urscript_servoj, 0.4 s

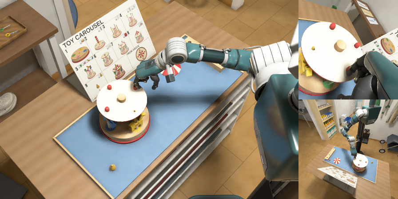R joints -24 38 25 121 40 -68 7, 387 -379 196, 0 -1 -100, 100 -7 0, 27, tips 15 17 125, 15 74 126, 7 44 74, -10 41 66, -22 39 59. Torso joints 891. Base. Camera 392 365 1193, -1 -56 -83, -100 2 1
servoj([-0.4274, 0.6653, 0.4290, 2.1186, 0.7019, -1.1800, 0.1144])
rq_move(183)
set_thumb([0.015, 0.017, 0.125])
set_index([0.015, 0.074, 0.126])
set_middle([0.007, 0.044, 0.074])
set_ring([-0.010, 0.041, 0.066])
set_little([-0.022, 0.039, 0.059])
set_torso([0.891])
set_base([0.000, 0.000, 0.0000])

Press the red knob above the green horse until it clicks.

servoj([-0.4121, 0.6854, 0.4360, 2.1302, 0.7149, -1.2129, 0.1307])
rq_move(179)
set_thumb([0.015, 0.016, 0.125])
set_index([0.015, 0.078, 0.125])
set_little([-0.021, 0.039, 0.059])
set_base([0.000, 0.000, 0.0004])
